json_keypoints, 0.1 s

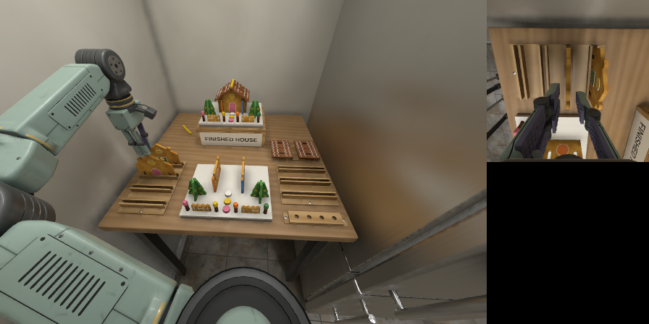R 680 337 161, 0 -1 -100, 100 -4 0, 24. Base. Head 0 43. Camera 239 0 503, 73 0 -68, 0 -100 0
{"arm": {"points": [680.7, 338.2, 281.2, 658.2, 338.4, 161.3, 702.0, 336.6, 161.1]}, "base": [0.0, 0.0, 0.000], "head": [0.000, 0.751]}

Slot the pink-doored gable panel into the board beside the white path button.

{"arm": {"points": [680.9, 339.4, 279.0, 658.7, 340.3, 159.1, 702.5, 338.3, 159.0]}, "base": [0.1, 0.0, 0.000]}
